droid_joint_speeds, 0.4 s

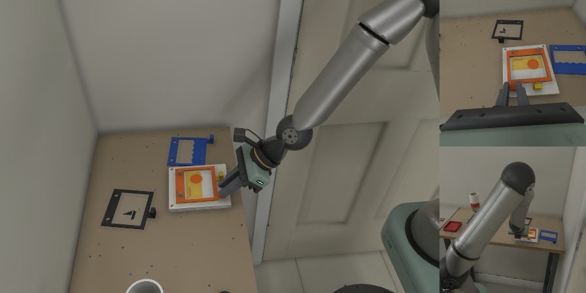R joints 71 32 48 133 6 -12 139, 503 -177 46, 66 0 -75, 0 -100 1, 15. Torso joints 495. Base. Camera 578 414 773, -7 -71 -70, -99 10 0

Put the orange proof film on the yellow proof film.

[0.02, -0.01, 0.02, 0.01, 0.00, 0.00, 0.01, 0.73, 0.000, 0.000, 0.000, 0.000]
